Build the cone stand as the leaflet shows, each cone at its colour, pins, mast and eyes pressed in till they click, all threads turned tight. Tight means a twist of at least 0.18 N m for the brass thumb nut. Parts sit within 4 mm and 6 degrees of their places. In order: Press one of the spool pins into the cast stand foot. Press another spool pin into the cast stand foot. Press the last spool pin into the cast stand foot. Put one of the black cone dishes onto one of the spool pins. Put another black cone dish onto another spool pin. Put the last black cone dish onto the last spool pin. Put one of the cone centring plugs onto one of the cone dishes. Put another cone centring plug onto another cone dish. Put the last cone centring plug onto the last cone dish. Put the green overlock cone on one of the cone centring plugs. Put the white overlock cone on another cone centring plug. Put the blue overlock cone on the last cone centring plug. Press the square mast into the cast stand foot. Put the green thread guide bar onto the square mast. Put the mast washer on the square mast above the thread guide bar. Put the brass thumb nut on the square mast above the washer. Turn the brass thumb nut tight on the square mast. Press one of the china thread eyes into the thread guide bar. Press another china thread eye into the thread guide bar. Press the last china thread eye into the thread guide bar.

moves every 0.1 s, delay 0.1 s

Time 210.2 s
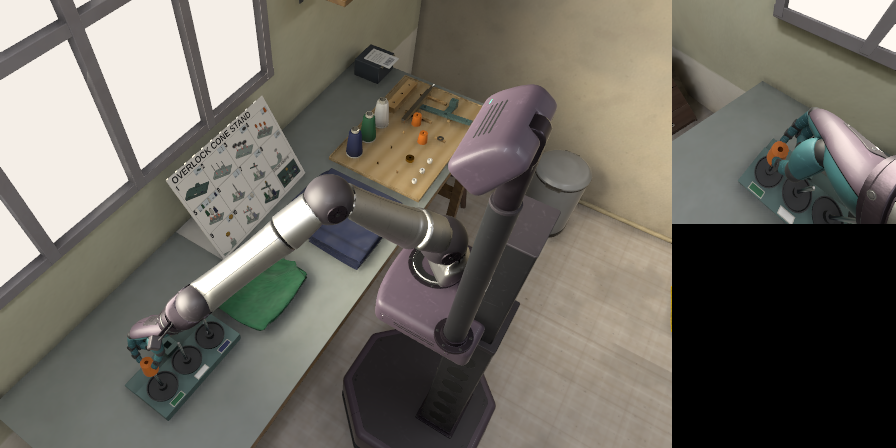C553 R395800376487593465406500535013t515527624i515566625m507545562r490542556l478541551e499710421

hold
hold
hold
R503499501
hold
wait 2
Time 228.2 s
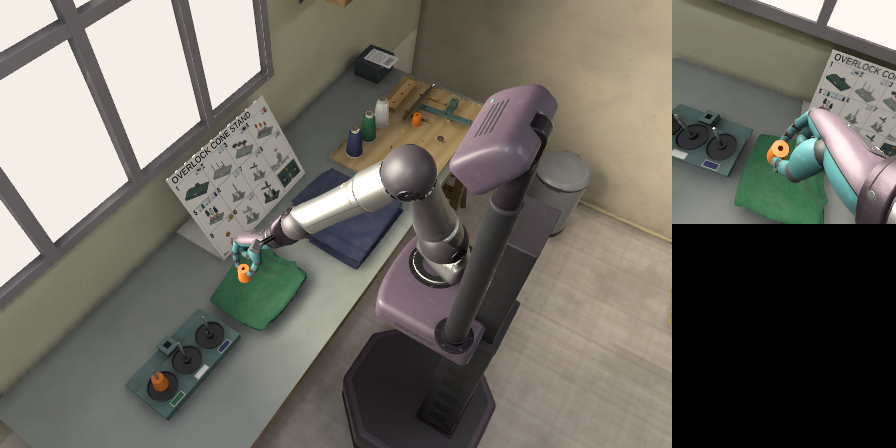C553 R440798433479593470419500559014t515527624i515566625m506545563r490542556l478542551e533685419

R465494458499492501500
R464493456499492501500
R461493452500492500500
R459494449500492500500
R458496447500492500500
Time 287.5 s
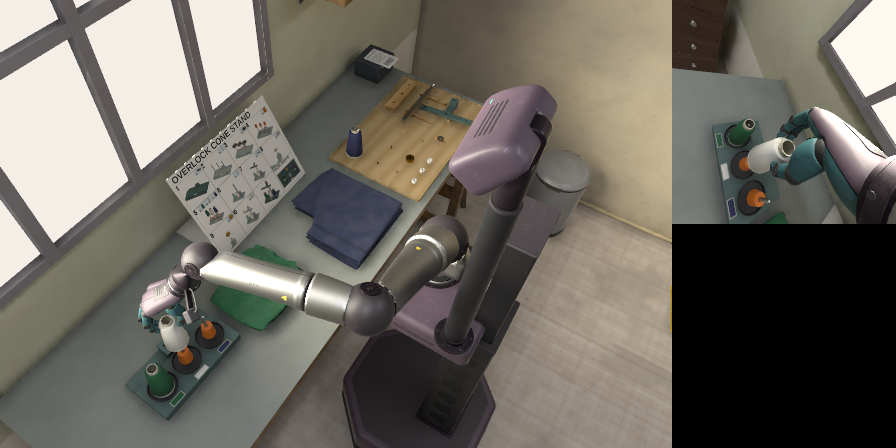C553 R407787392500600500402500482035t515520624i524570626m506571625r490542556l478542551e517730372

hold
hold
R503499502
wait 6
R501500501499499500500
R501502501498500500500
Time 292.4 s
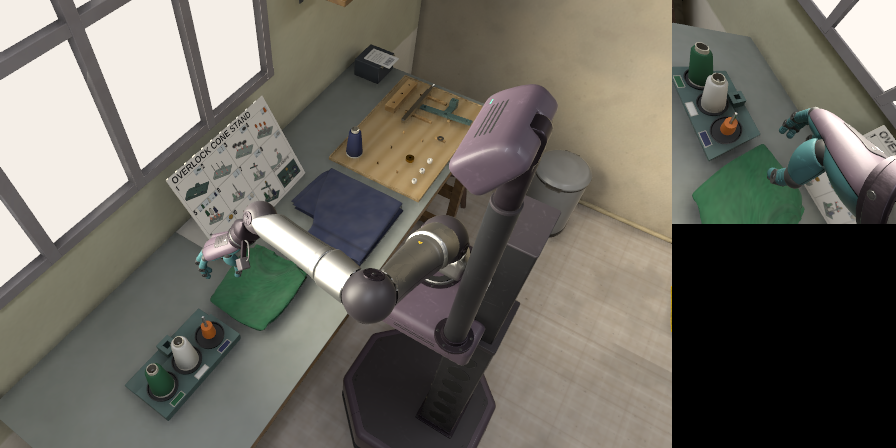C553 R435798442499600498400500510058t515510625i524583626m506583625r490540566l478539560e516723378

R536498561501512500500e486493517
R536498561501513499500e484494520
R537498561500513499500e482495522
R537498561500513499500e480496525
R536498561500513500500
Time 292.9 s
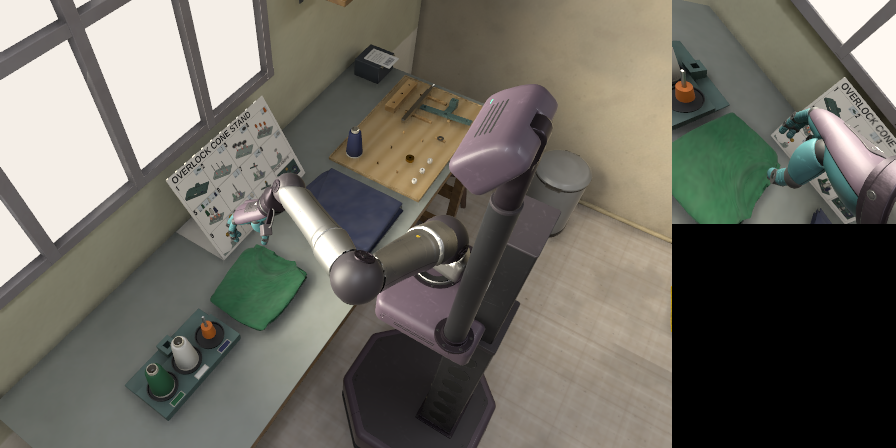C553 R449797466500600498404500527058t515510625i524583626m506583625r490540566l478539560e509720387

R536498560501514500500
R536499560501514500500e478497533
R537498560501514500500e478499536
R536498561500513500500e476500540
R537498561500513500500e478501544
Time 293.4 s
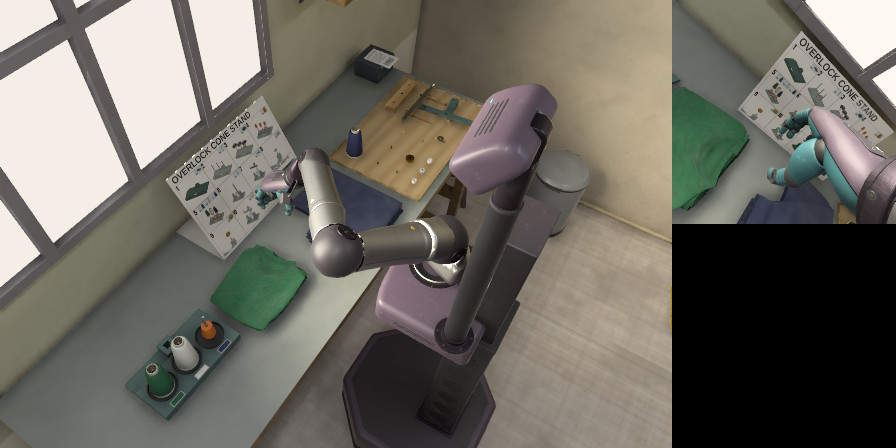C553 R465797494499600499412500547058t515510625i524583626m506583625r490540566l478539560e499719402

R536498561500513500500e479502546
R537498561501514499500
R536498561501514499500
R536498560501513500500
R536499560500513500500e488505555
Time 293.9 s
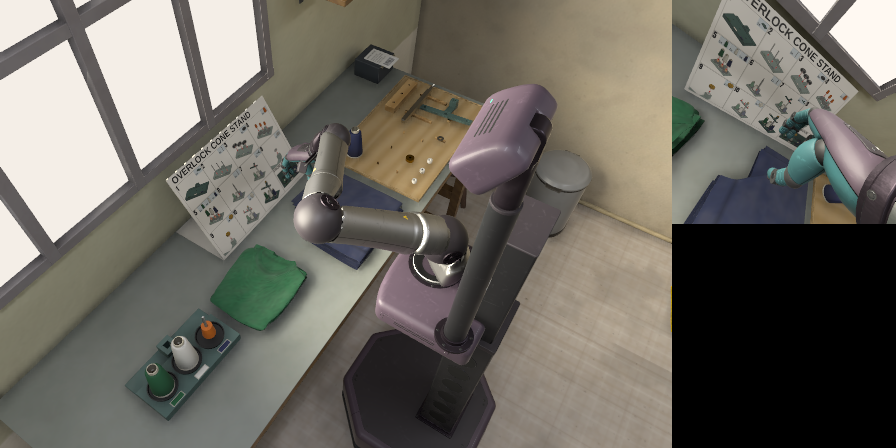C553 R479796518500600499422500563058t515510625i524583626m506583625r490540566l478539560e492719423

R537498561500512500500e490508556
R537498561500512500500e492510556
R537498561501512500500e497509557
R536498560501511500500e500510557
R536498560501511500500e504511557
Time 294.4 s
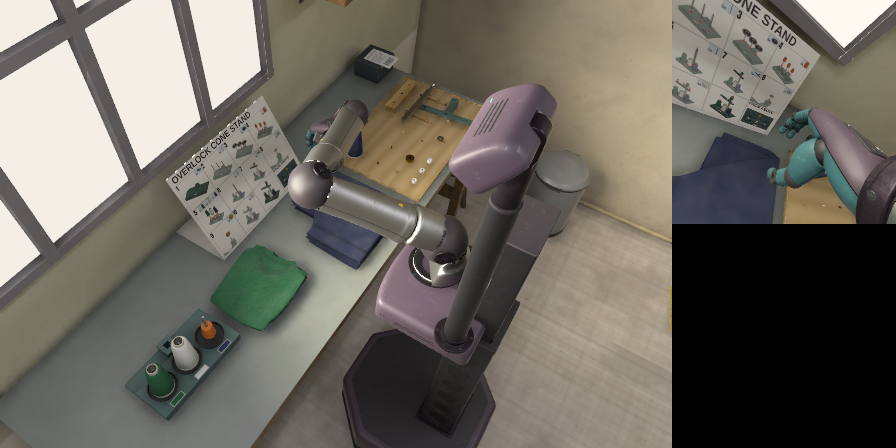C553 R495796547500600499436500577058t515510625i524583626m506583625r490540566l478539560e489722448

R536499560501510500500e507512557
R537500560500510500500e511513557
R536502560501509500500e513515556
R535507558501509500500e516518555
R532514554501508500500e516521551
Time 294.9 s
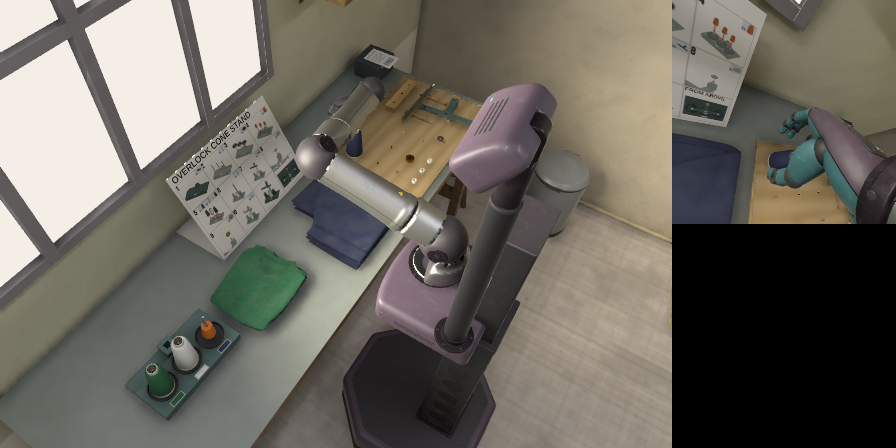C553 R509796570500600499446501584058t515510625i524583626m506583625r490540566l478539560e494728472

R527521544501506500500
R520525532501505500500
R511524518
R505520508500502500500
R502511502
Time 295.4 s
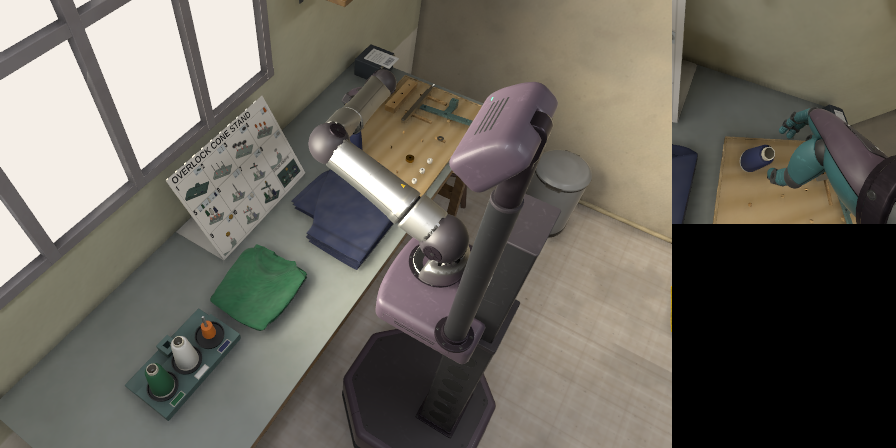C553 R518805586500600500453501588058t515510625i524583626m506583625r490540566l478539560e498736486

R501505500500501500500
hold
hold
hold
hold
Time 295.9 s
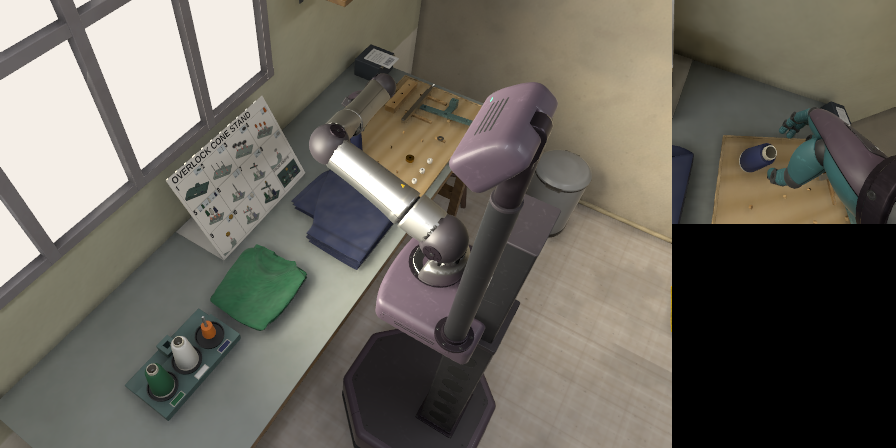C553 R518807587500600499454501589058t515510625i524583626m506583625r490540566l478539560e498737486

hold
hold
R500499498
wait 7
R500508499501500500500
R500516499
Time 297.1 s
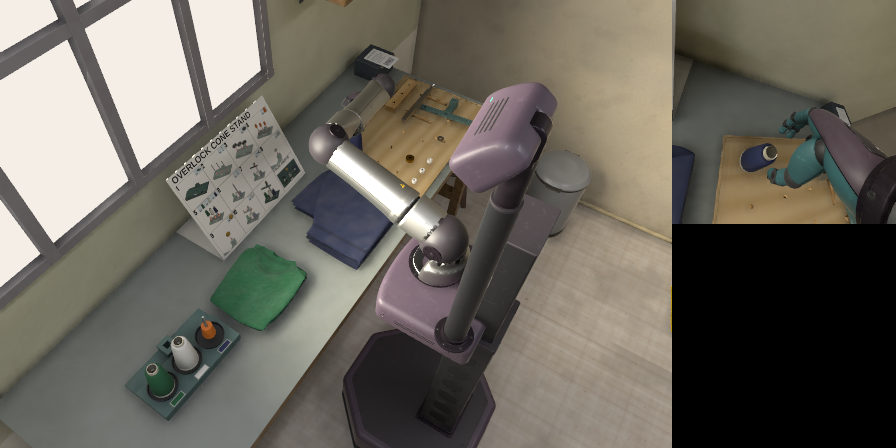C553 R518808586500600500454500589058t515510625i524583626m506583625r490540566l478539560e498737486

R500527499
R501531500
R501529499e498517505
R501522499e498515504
R500512499
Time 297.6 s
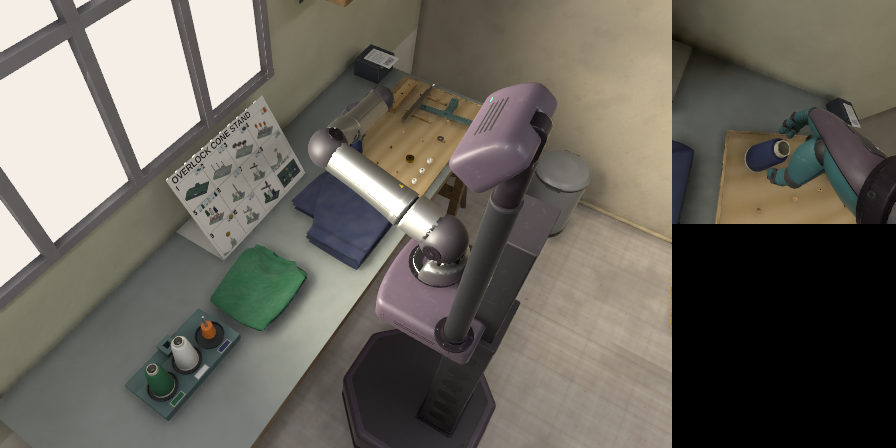C553 R518819586500600500454500589058t515510625i524583626m506583625r490540566l478539560e497743487

hold
R501501499
hold
hold
Rt500505500i500495500m500495500
hold
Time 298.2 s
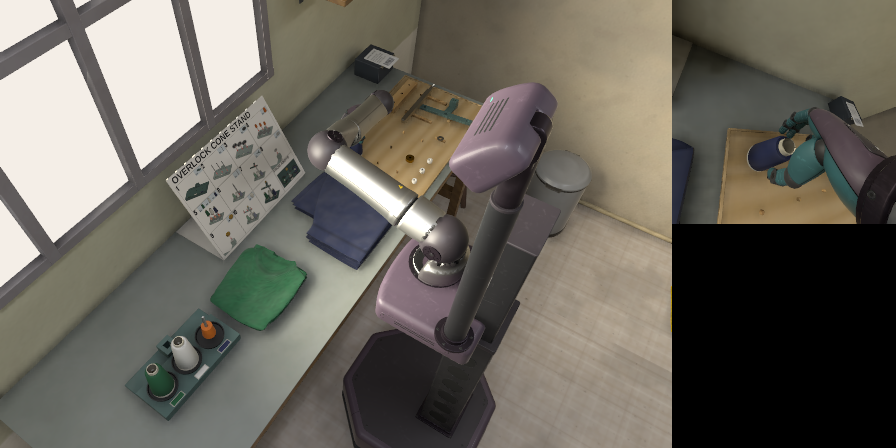C553 R518821586500600500454500589058t515510625i524583626m506583625r490540566l478539560e497744488

R500499500i500495500m500495500
Rt500504500i500495500m500495500
Rt500504500i500494500m500495500
Rt500504500i500494500m500495500
Rt500504500i500494500m500495500
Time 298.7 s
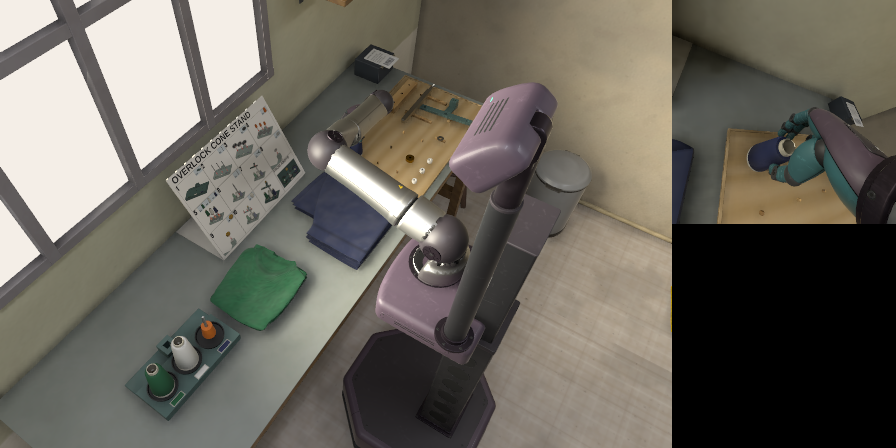C553 R518821586500600500454500589041t515518625i524573626m506574625r490540566l478539560e497744488

Rt500505500i500498500m500495500
Rt500500499m500495500
Rt500506499i499495499m500498499l501500499
Rt501513498i499492498m500496498r500500497l501500497
Rt501514498m500496498
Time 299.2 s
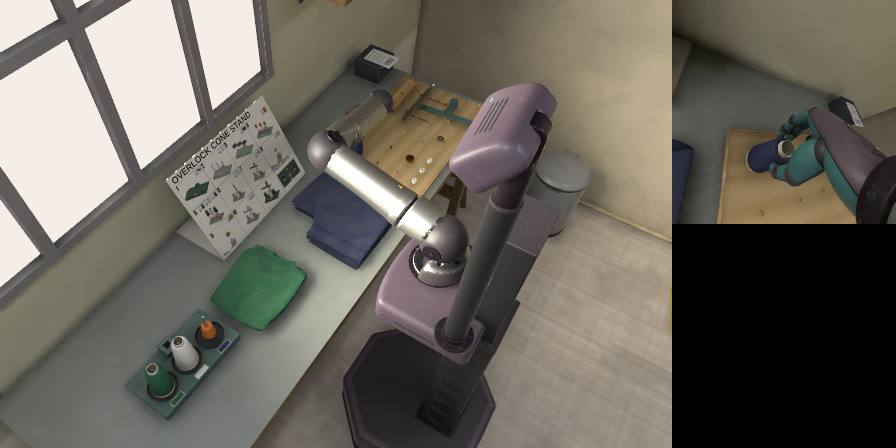C553 R518821586500600500454500589036t515519624i524570625m506571625r490540564l479539558e497744488

R501498499t501514498i499493499m500495499r500500497l501500497
R501491499r500500497l501500497
R500483498i499492498m500494498
R498470496500499501500t501514497r500500497l500500498
R496460491500497500500r500501497l500500498
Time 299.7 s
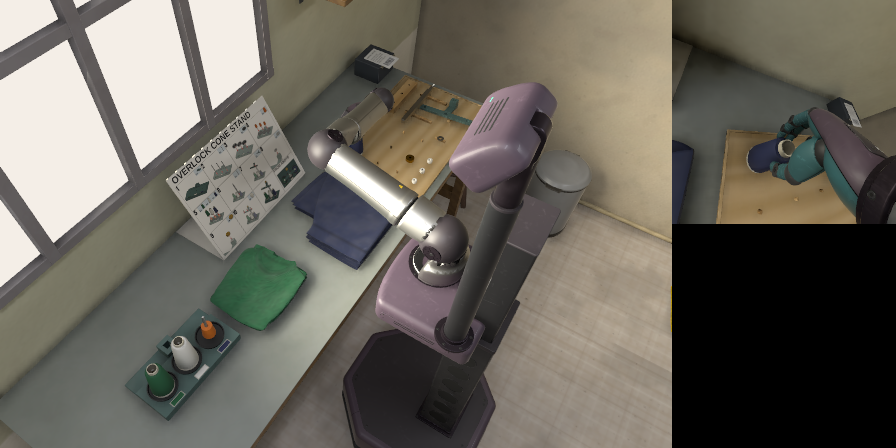C553 R518817586500600500454500589035t515520625i524570626m506570625r490539560l479539554e497741487

R491451481500495500500t502516497i499491498m500493498l500501498e496473479
R485448471500493500500t502518496i499490498r500501498l500501498e492470468
R478452459500492500500m500492498e489470459
R474459452500491500500r499501499l500501499e489471452
R471468446500491500500r499501499e489473447
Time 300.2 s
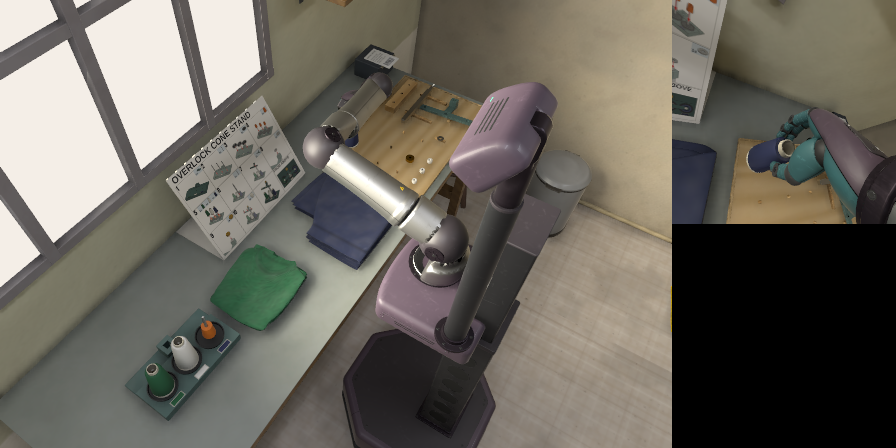C553 R509795571500600501444499583035t515520624i524570626m506570625r490541557l479541552e494728473

R469474443500490500500e491476445
R468480441499489500500e493479443
R468483440499489500500t502518496r500502499l500501499e496482443
R468487440499488500500e498485442
R467490440500488500500
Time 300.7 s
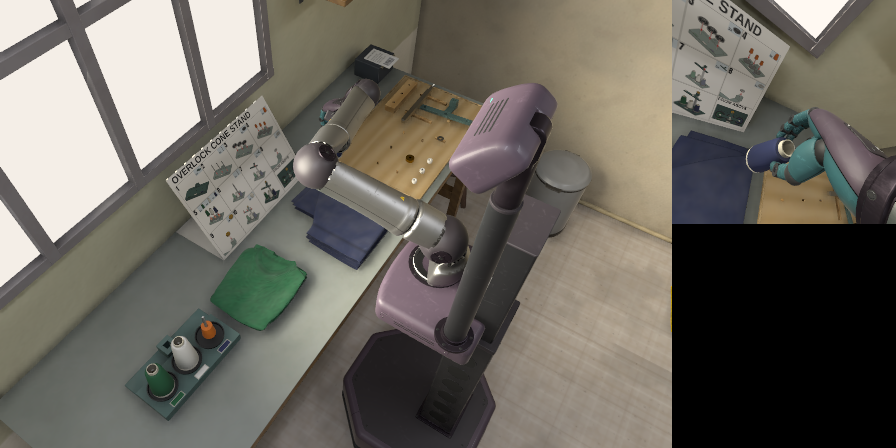C553 R497788548500600501433499574035t515520624i524570626m506570625r490543556l478542551e491719448

R467493439500487500500
R467494439499487500500
R467495439499487500500e509494444
R467496440499487500500e510497445
R467497440500487500500e513499446
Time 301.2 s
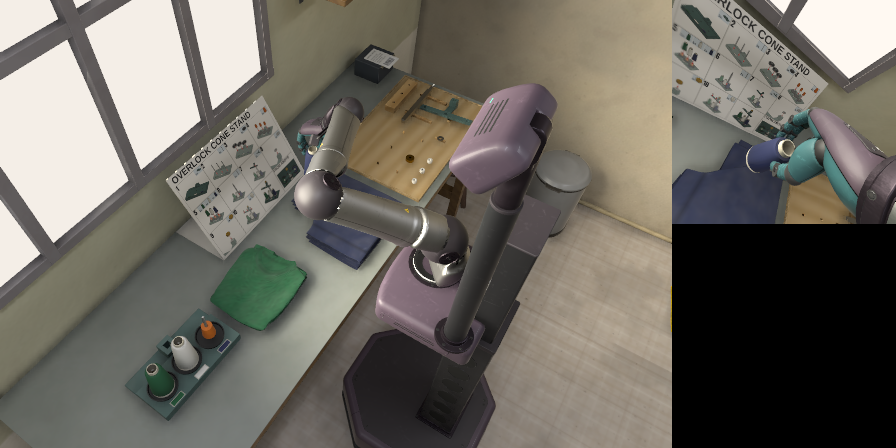C553 R482785522500600501420499560035t515520624i524570626m506570625r490543556l478542551e494715423

R467497440500487500500e516498448
R467496440499486500500e519498450
R467496439499486500500e520501453
R467497439499486500500e521503455
R467497440500487500500e522504457
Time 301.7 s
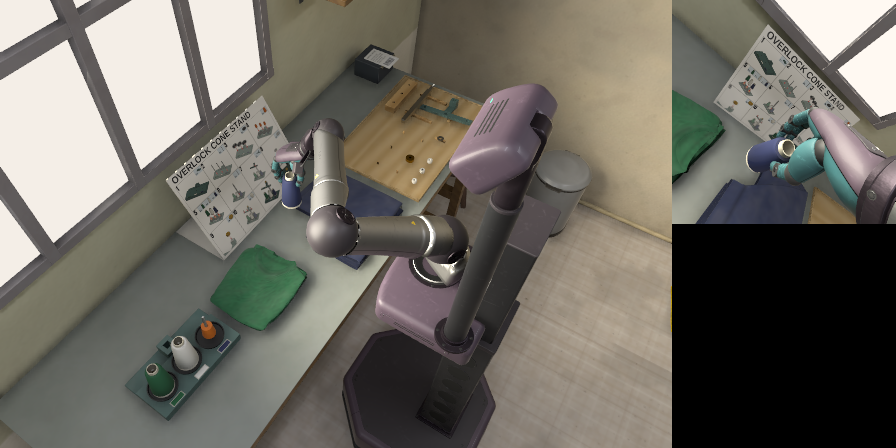C553 R467784496500600501410500543035t515520624i524570626m506570625r490543556l478542551e502715401

R467496440500487500500e523505460
R468496440500487501500e524505464
R468496439499487501500e523506467
R468497440499487500500
R467497440499487500500
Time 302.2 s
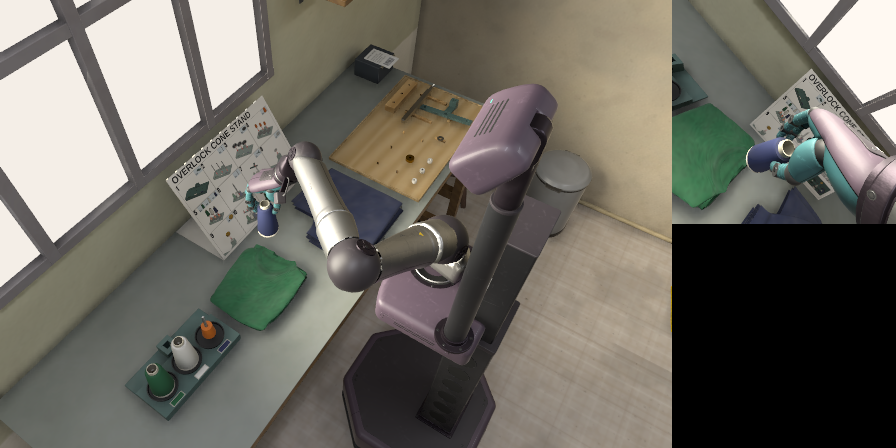C553 R452783470500600501403500525035t515520624i524570626m506570625r490543556l478542551e512718385

R467497440500488500500
R467496439500488500500
R467496439500489500500e516511479
R467496439499489501500e513512482
R467496440499490501500
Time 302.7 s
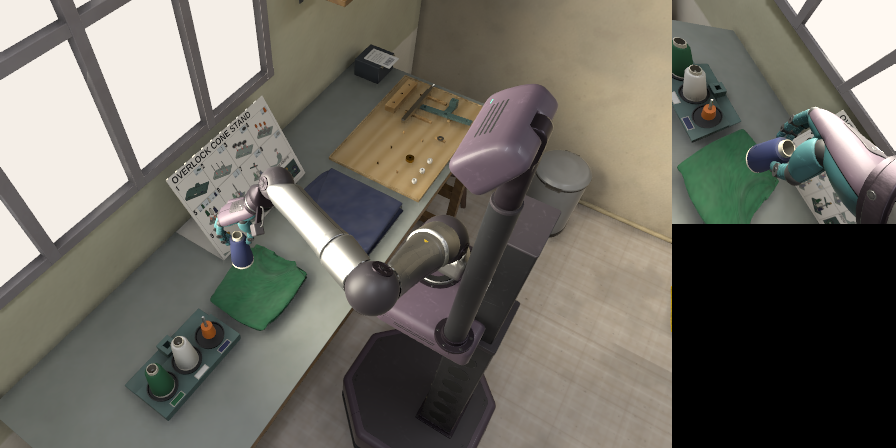C553 R436782441500600501400500506035t515520624i524570626m506570625r490543556l478542551e519722376

R467496440500491501500
R468497441500491500500
R470500444500492500500
R473504449499493500500
R479508460499495501500
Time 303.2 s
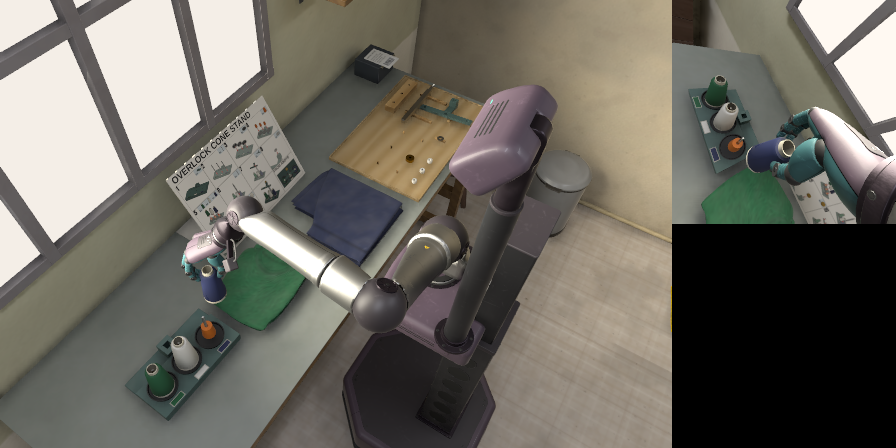C553 R423782419500600501400500494035t515520624i524570626m506570625r490543556l478542551e522726371

R485512470t503518496m500492497
R492511483500498501500
R496509492
R500505497
R501502500
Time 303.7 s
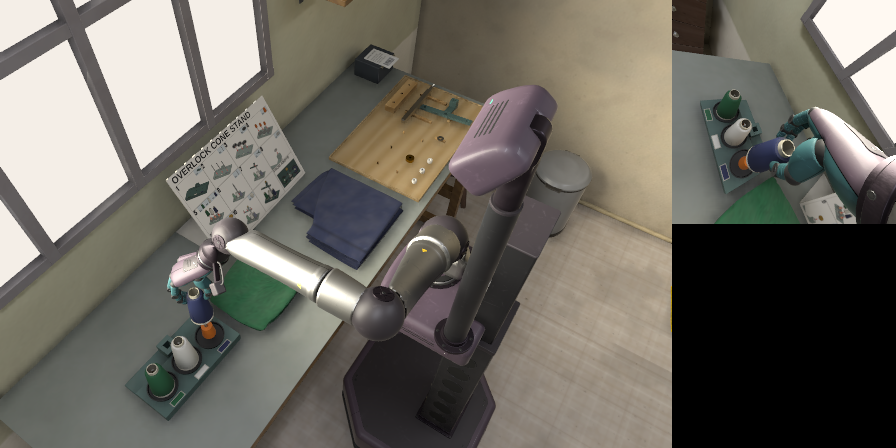C553 R419787410500600501400500491035t516520624i524570626m506570625r490543556l478542551e521730370

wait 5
R502498501
hold
hold
hold
hold
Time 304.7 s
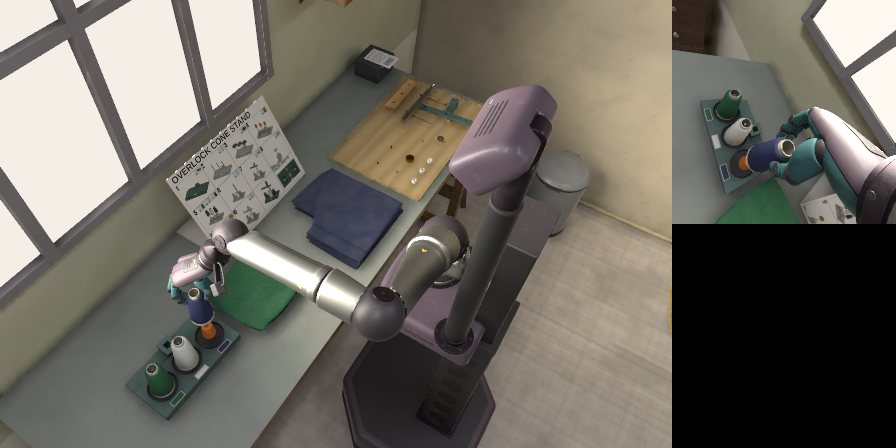C553 R419787411500600501400500491035t516520624i524570626m506570625r490543556l478542551e521730370

R501499501
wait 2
R501502501499500500500e497505499
R500504501
R500506501
R501505500
R501505500
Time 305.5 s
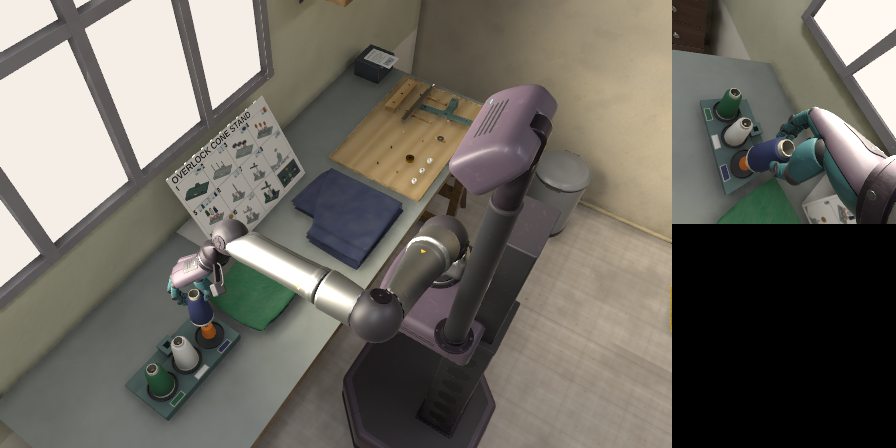C553 R419789411500600500400500491035t516520624i524570626m506570625r490543556l478542551e520731370

R502504500
R501507501
R502511501t501518496
R501520501
R501528500
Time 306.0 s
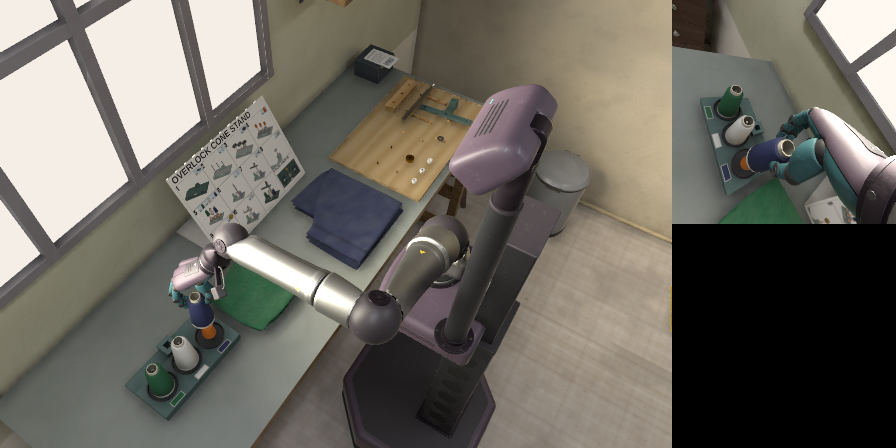C553 R419793411500600500400500491035t516520624i524570626m506570625r490543556l478542551e520733369

R501536500
R502540501
R502539501e493520497
R502535501500500500500
R501527500
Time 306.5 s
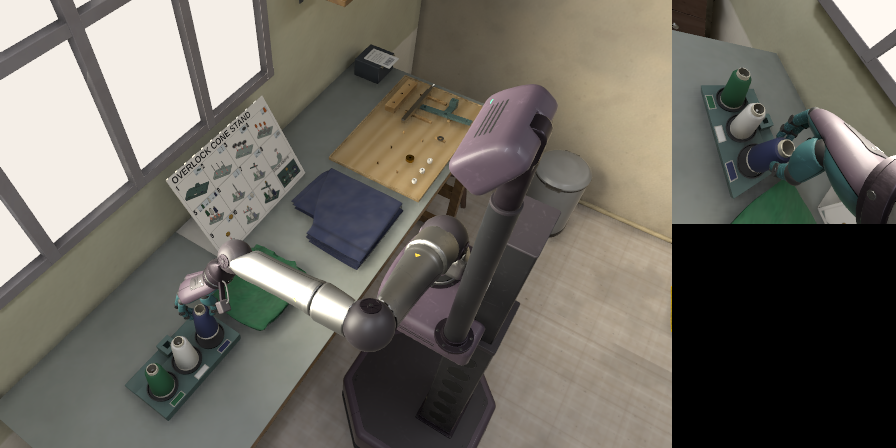C553 R419809411500600500400500491035t516520624i524570626m506570625r490543556l478542551e517740368

R501519501
R501510500
hold
R502500500
hold
hold
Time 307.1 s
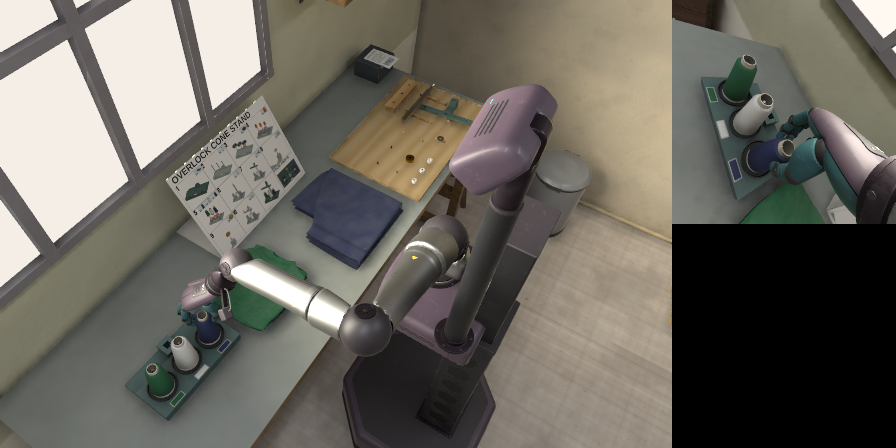C553 R419815411500600500400500491036t515519625i524570626m506570625r490543556l478542551e516742368

Rt500509499i499495499m500496499
R501499500t501500500i500499500m500499500
R501498500t500498500i500502500m500502500
R501497501t500496500i500504500m500504500
R501490501t500493500i500511500m500510500r500499502l500499501
R501483501r500500504l501497503
R502475502t500498500i499505500m500505500r500499504l501498505
R505472505r500497504e505489501
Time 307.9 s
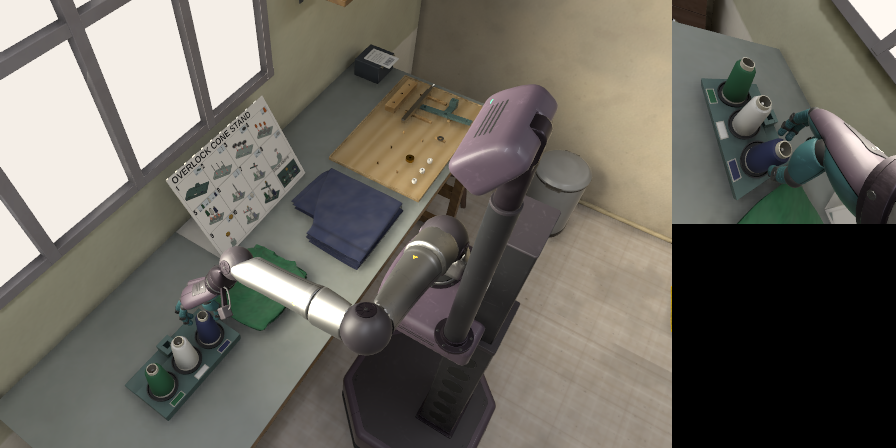C553 R419810411500600500400500491054t515512625i524581626m507580625r490542559l479539554e517739368

R510474514501503501500r500498504l500500502
R517479524502507503500r500499505l500500503
R522485532504511507500
R526491537505513512500l500500503e521502486
R527496537506513516500r500500501e523511482
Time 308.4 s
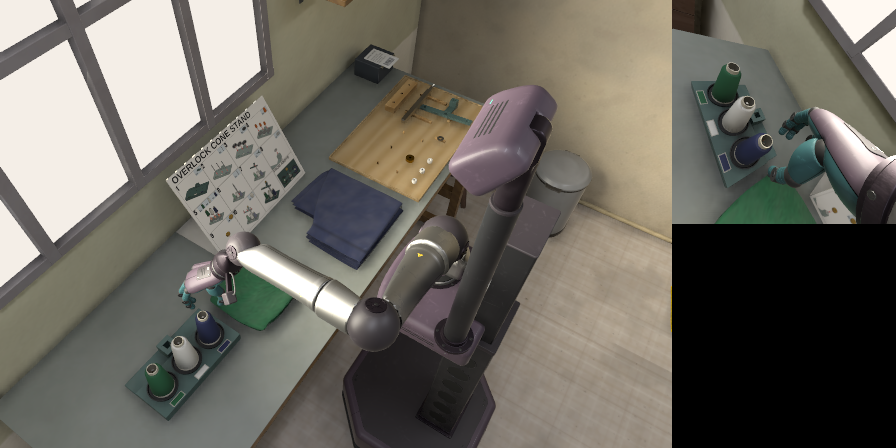C553 R425802421493600504400493502053t515513625i524580626m507580625r490540565l478539558e522736366

R527499536507513518500e522522480
R526501534507512519500l501500501e521535478
R525502533508511520500
R525503534509511520500
R526503535510511519500
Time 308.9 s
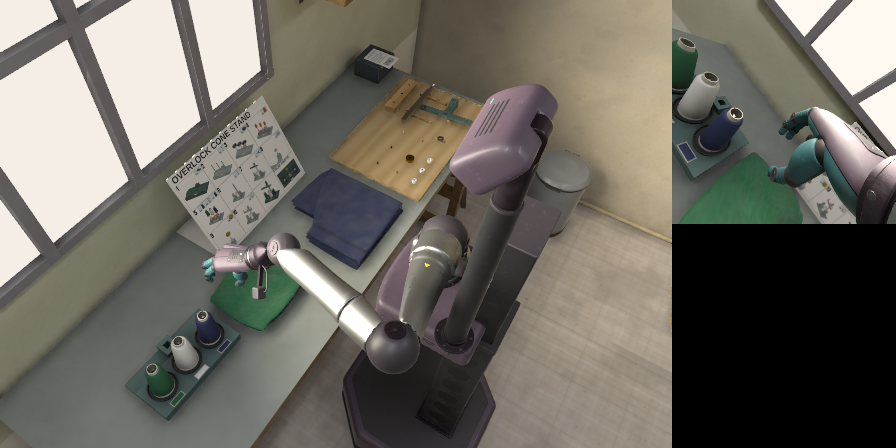C553 R434802434470594516407467515053t515513625i524580626m507580625r490540566l479539560e531751357

R528503540511513517500
R530503543511515513500e516565495
R531502548510517506500e506535499
R530502548507519498500e495498502
R526502545502519491500e482457507
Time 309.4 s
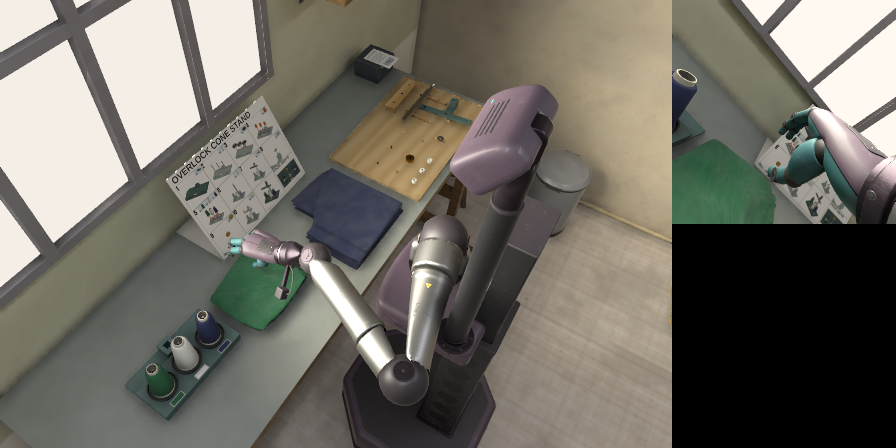C553 R445803453458583537419447527053t515513625i524580626m507580625r490540566l479539560e536770355

R522502541498518486500e474430513
R518501535495517484500e472409523
R516500531494516484500e475397535
R512499524495512487500e482409538
R509499518496509490500e488426538
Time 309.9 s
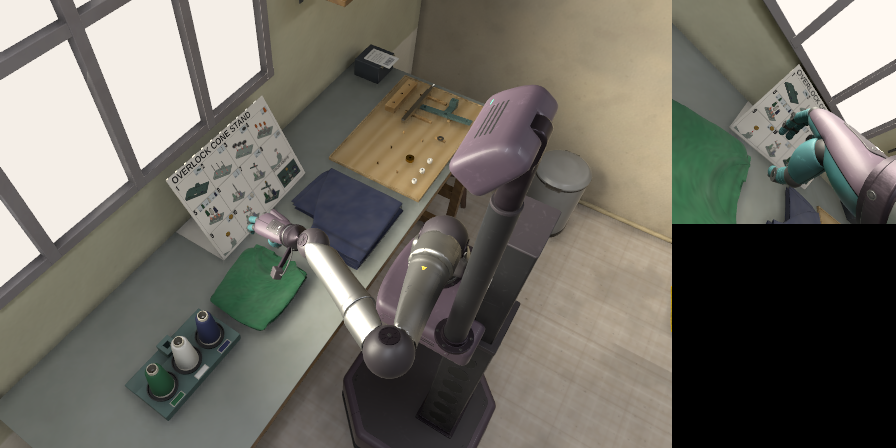C553 R455804469486590541420465550053t515513625i524580626m507580625r490540566l479539560e525736365

R507499513497507492500e493437539
R508502513496507493500e494428554
R507501512496506493500e498415577
R507500515496507493500e502410603
R508497518495509492500
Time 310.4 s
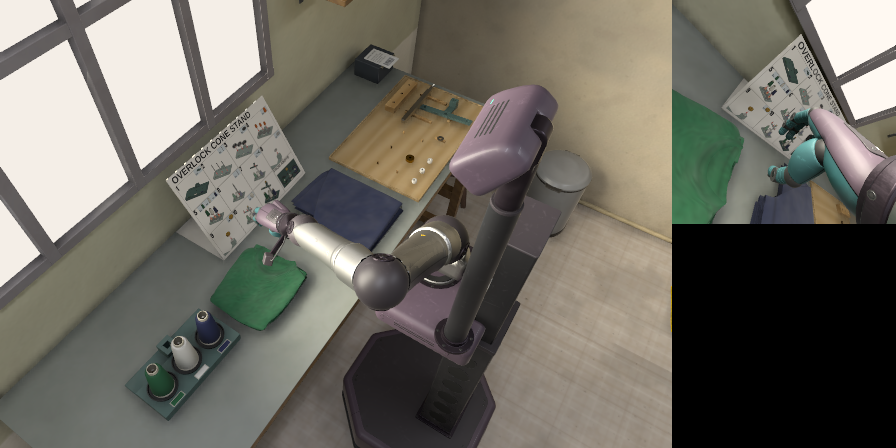C553 R459805476503593536423480561053t515513625i524580626m507580625r490540566l479539560e522704391

R510496522495511490500
R514497527493514489500
R516500529493515488500
R518501530494515490500
R517502529496513491500
